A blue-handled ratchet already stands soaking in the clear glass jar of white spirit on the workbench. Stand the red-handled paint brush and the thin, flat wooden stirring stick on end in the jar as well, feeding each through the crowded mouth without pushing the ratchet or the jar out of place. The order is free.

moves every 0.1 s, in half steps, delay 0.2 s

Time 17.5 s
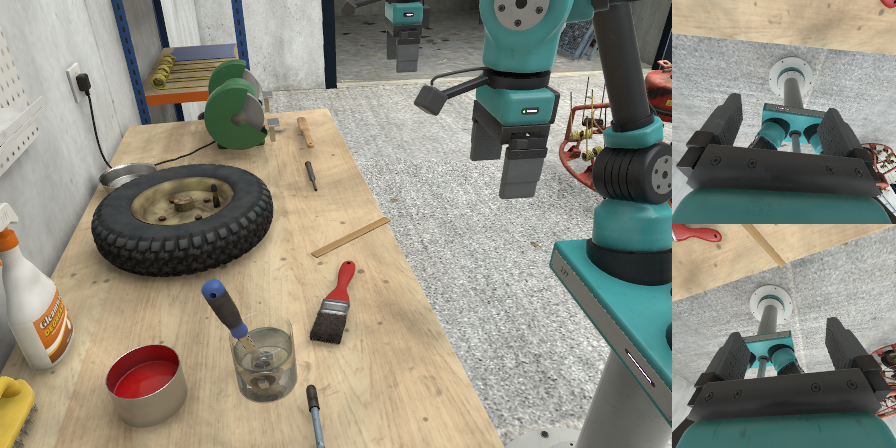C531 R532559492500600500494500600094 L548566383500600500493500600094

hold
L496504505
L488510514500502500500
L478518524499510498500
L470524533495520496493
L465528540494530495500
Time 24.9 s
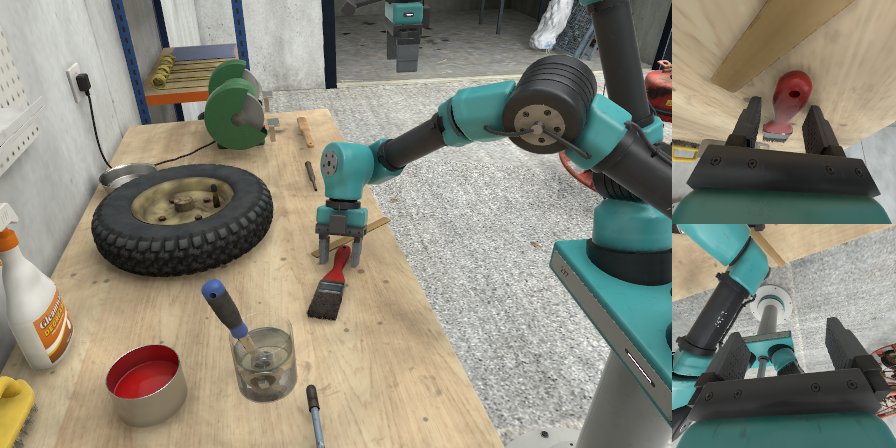C531 R532559492500600500494500600094 L498644447491591460597500478043

L500500500500500500466
hold
hold
hold
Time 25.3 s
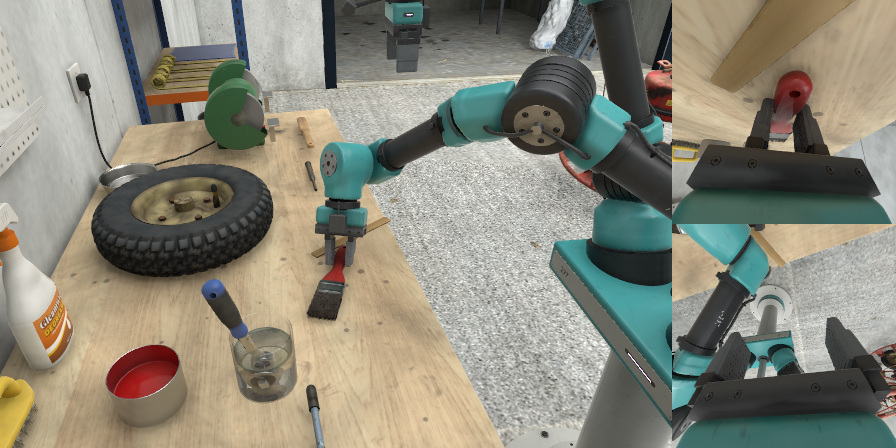C531 R532559492500600500494500600094 L498644447491591460597499478028

hold
hold
L498488501501500502500
L496476501505498504500
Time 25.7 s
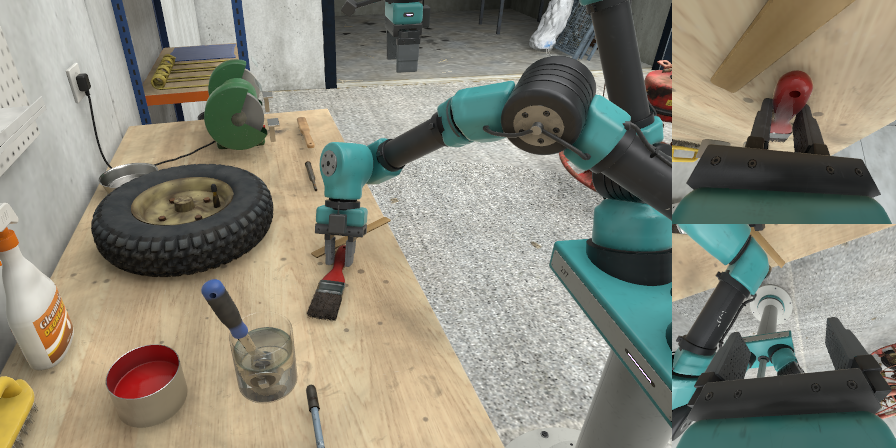C531 R532559492500600500494500600094 L498644447491591460597499478028

L487462500509490508500
L478456501513484513500
L473452501518480517500
L470450498520478520500
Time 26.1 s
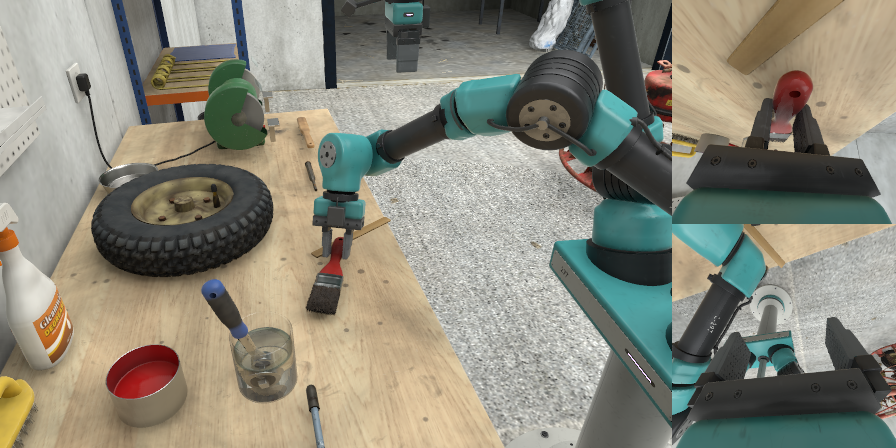C531 R532559492500600500494500600094 L495637447488593465599507484028

L471446495521476521500
L472448493520476520500
L471446489520476520500
L473446485520478520500
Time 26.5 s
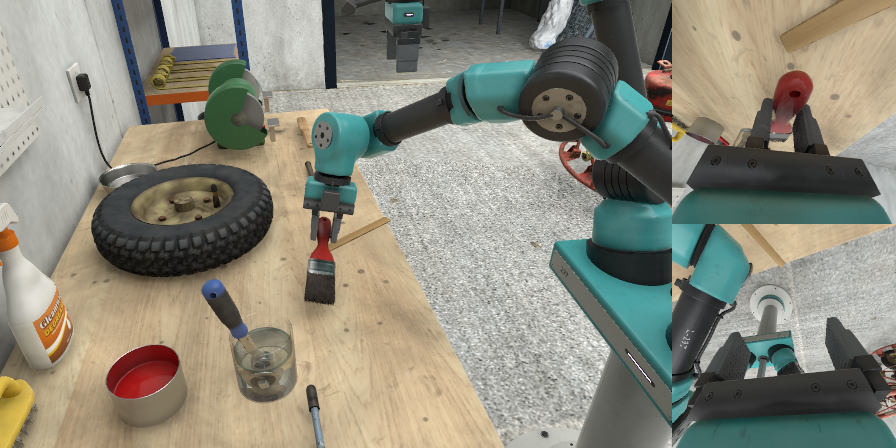C531 R532559492500600500494500600094 L490627447480595476598521502028

R499504498 L477444483520478520500
R496512498 L477446480520476520500
R493522498500498500500 L477446477520476520500
R492530496500496503493 L479446473520478520500
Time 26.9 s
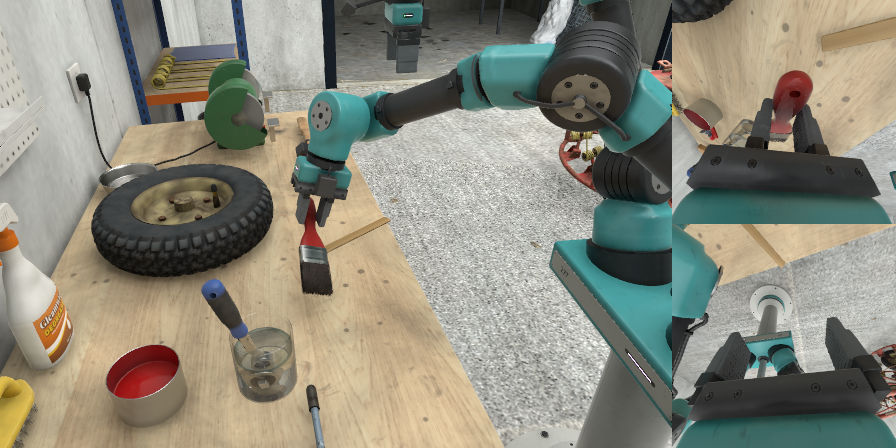C531 R532560492500600500494500600094 L484615443469594486591533523028

R488540494499492506500 L481448472519478521500
R486550491498488507490 L483448468519478521500
R483560491496484508500 L485450464520478520500
R483564491496484508493 L485448461521476521500
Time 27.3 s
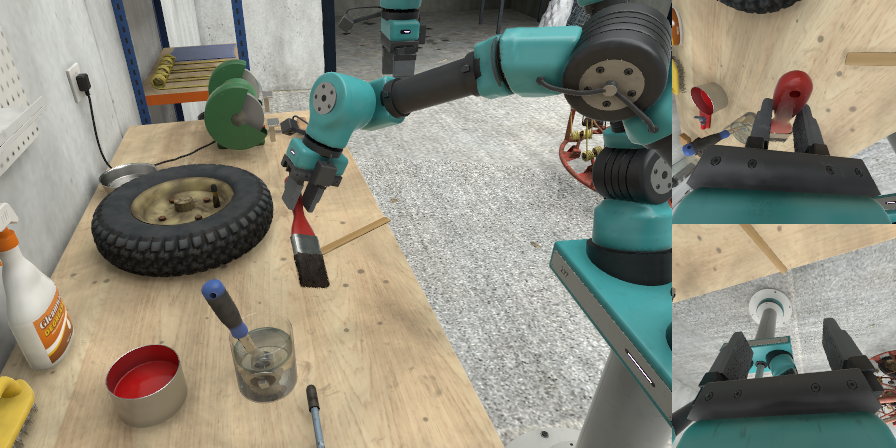C531 R530567491497600499489500599083 L480604437456590494579542544028

R482564493496484508500 L487452460521476521500
R484564492496484511493 L490454457520478520500
R486566491496484511500 L492456453520478520500
R486566491497484510492 L492458450520476520500
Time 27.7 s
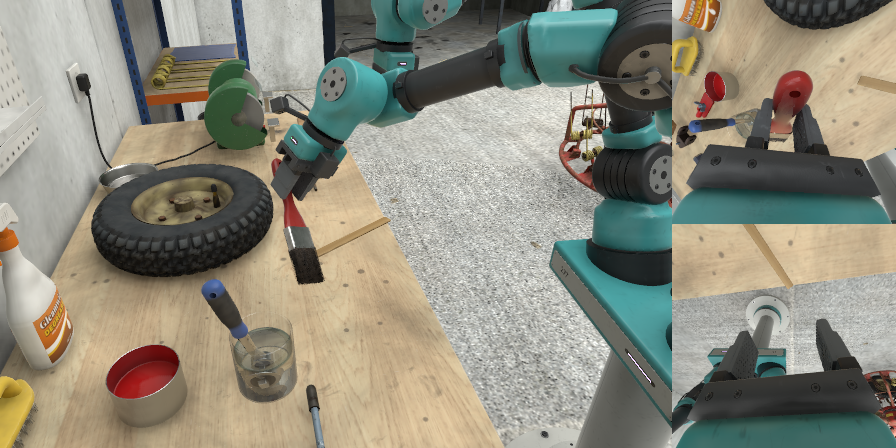C531 R526581489492600496477502597068 L477593428443582499563544564028

R487564493497484510500 L495462451520476520500
R488566494496484508493 L495464448520476520500
R488568494496484508500 L499466446521478521500
R488568494497482510493 L500470444521478521500
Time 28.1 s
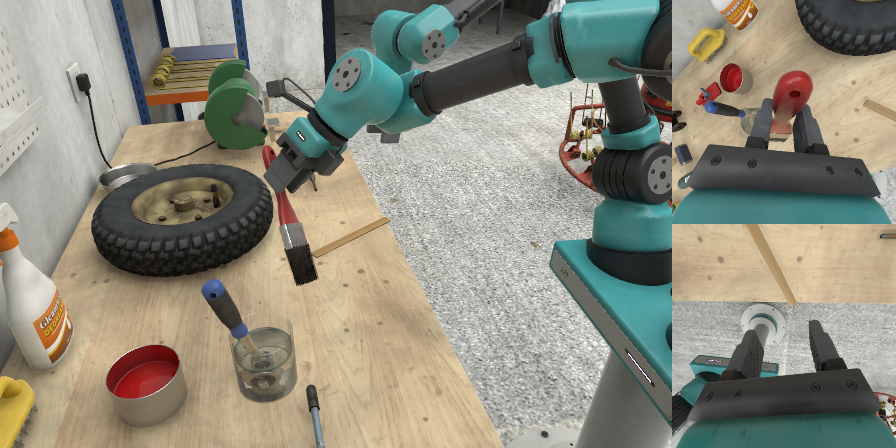C531 R523596487485599492465503594053 L476584417432573499543541580028

R491566494497482510500 L502474443520476520500
R492568496497484510500 L502478443520476520500
R494564495497484510500 L503482445521478521500
R494566495494484509500 L505484444523476520500
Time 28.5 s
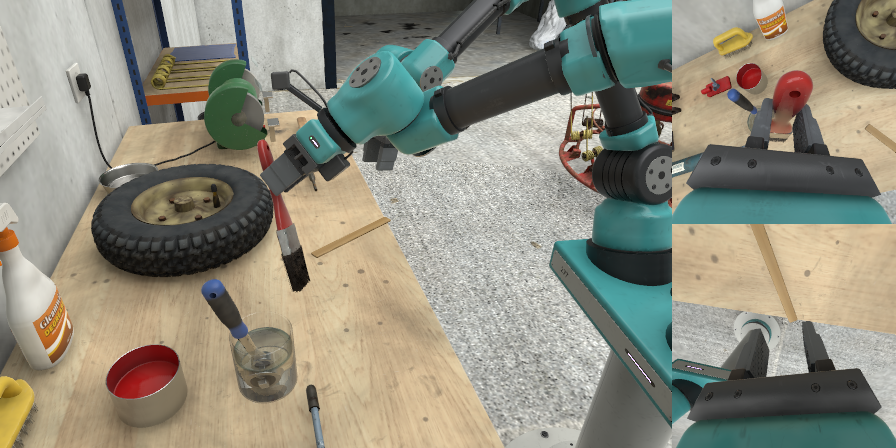C531 R520611486480597487453502588043 L476577405421562496522533592028

R495568496494484509500 L506490445522476519500
R496566498497486510500 L509492446520476520500
R498562497498488507500 L509496446521478521500
R498556497498490504500 L508500448521478521500
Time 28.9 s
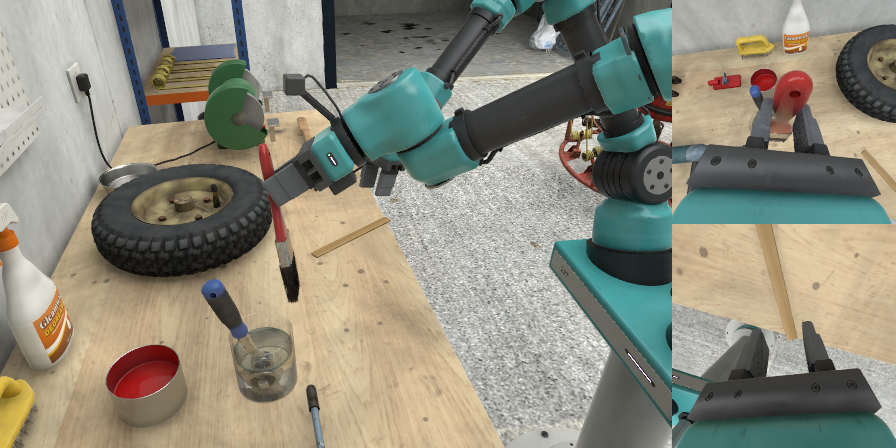C531 R519626485475595481442501581043 L477575393414550490500519598028

R497548500500494503500 L504506452519478518500
R500536500 L498514458517482515500
R500526500 L490516467509490508500
R500514500 L484516482502496503500
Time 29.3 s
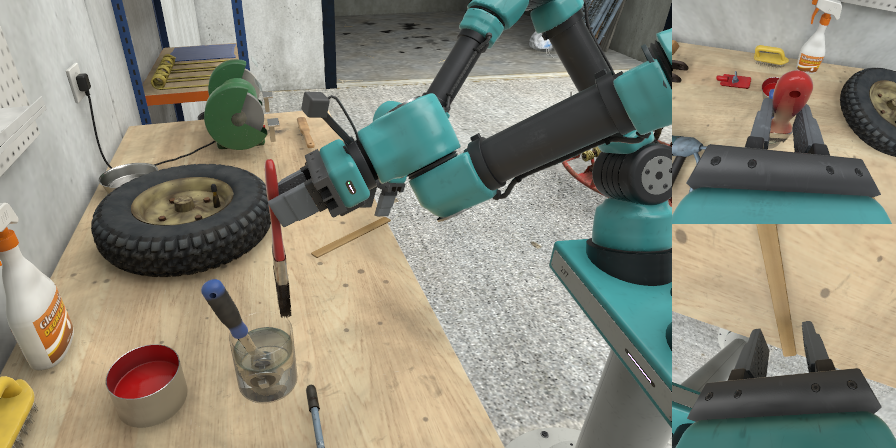C531 R518638484474594479437500578043 L479575382409539482482503598028

L487510493
R500502500 L496502498
hold
hold
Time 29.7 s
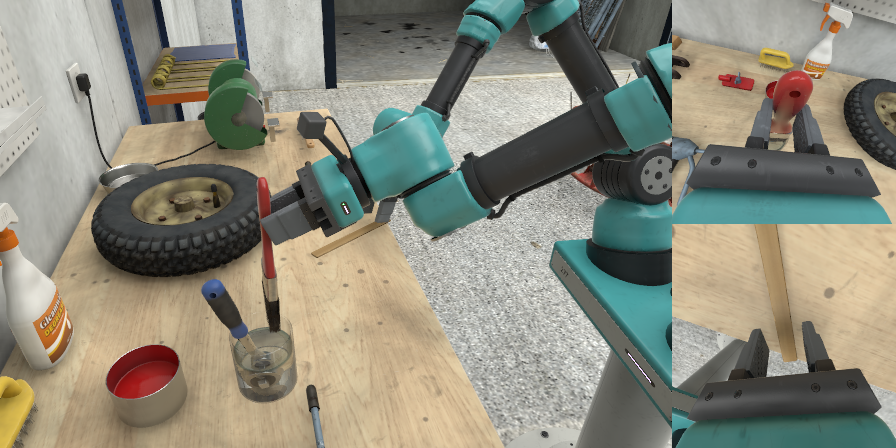C531 R518640484473594479437500578043 L476578378409537480479500598028

hold
R500504500
R497508500
R497512500
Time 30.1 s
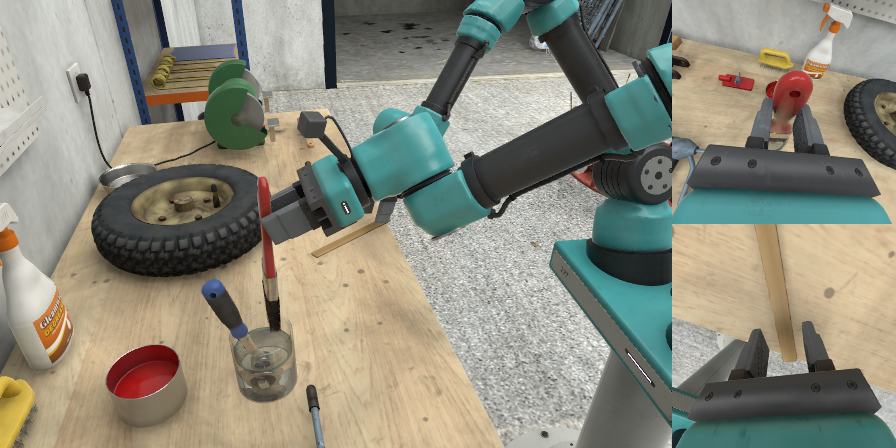C531 R518641484473594479437500578043 L476578378409537480479500598028

R497512500
R499510498498500501500
R499510498
R500510500
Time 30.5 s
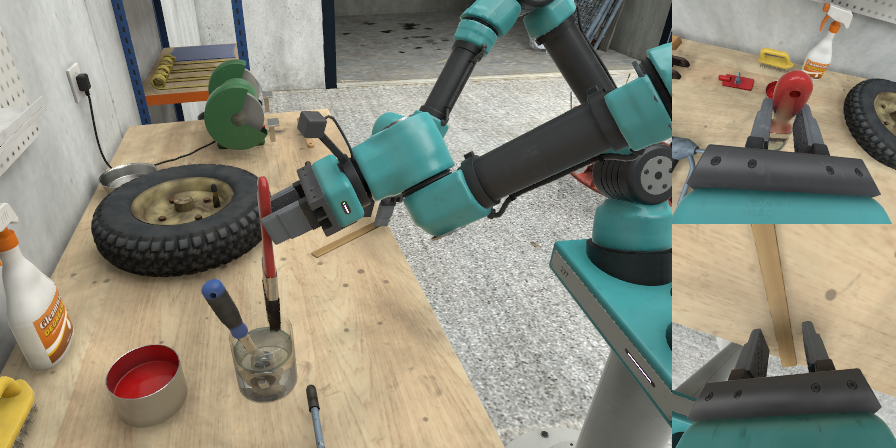C531 R518643484473594479437500578043 L476578378409537480479500598028

R500512500
R500512500
R500512500
R500500500
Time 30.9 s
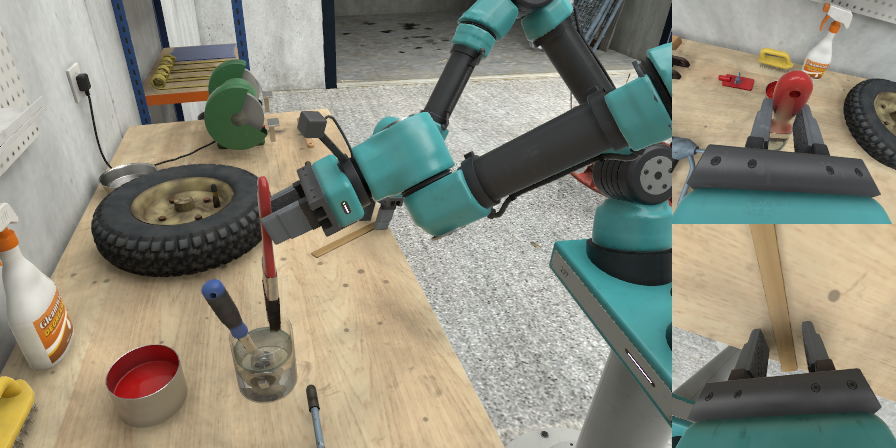C531 R518645484473594478437500578043 L476578378409537480479500598028

hold
hold
hold
hold
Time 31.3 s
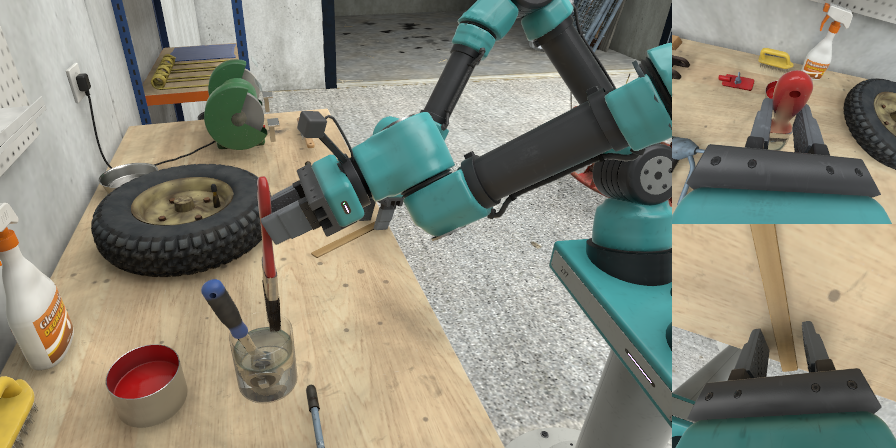C531 R518645484473594478437500578043 L476578378409537480479500598028

hold
R498500501500500500460
R498500501500500500460
R500500500500500500460
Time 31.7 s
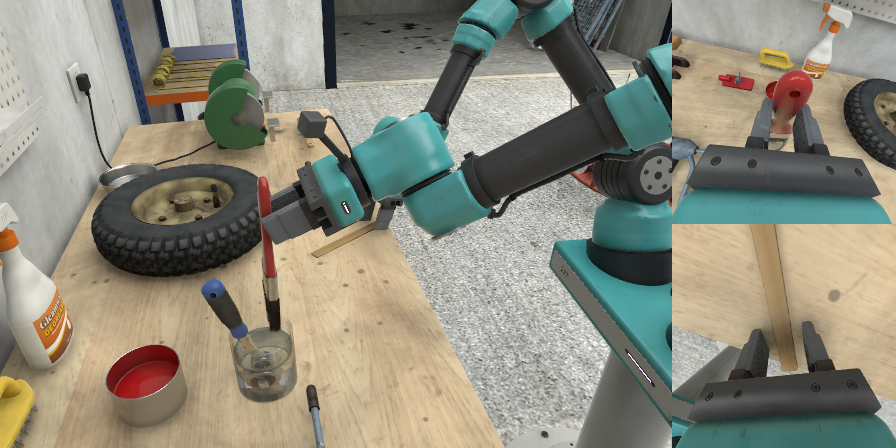C531 R518645484473594478437500578043 L476578378409537480479500598028

hold
hold
hold
hold
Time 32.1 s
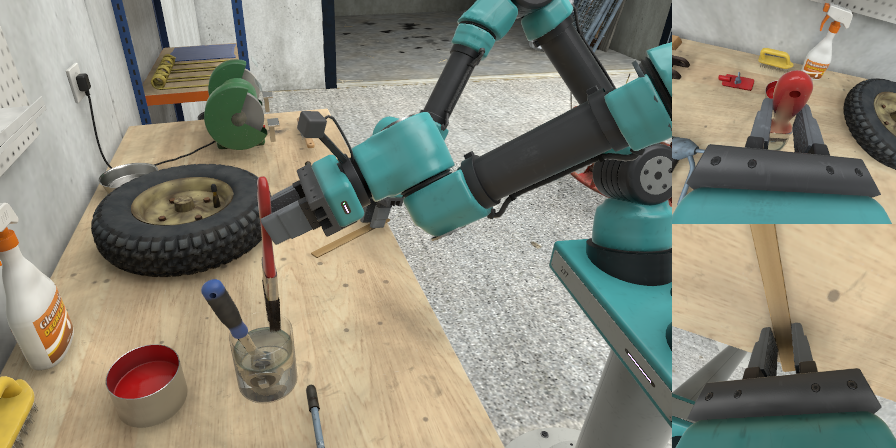C531 R518645484473594478437500578021 L476578378409537480479500598028

hold
L502510499
L502524496502500499500
L500540497
